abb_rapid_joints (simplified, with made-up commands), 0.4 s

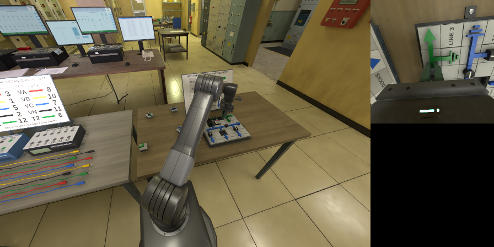R joints 42 66 41 0 73 50, 543 -518 842, -1 0 -100, -100 2 1, 9. Torso joints 423. Base. Head -16 43. Camera -89 -25 1469, 70 -20 -69, -28 -96 0
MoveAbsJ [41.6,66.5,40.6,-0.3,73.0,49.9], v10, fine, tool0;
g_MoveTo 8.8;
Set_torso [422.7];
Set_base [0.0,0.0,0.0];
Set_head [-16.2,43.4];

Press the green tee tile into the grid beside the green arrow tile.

MoveAbsJ [41.5,66.7,40.6,-0.3,72.8,50.0], v10, fine, tool0;
g_MoveTo 23.8;
Set_base [0.2,0.0,0.0];
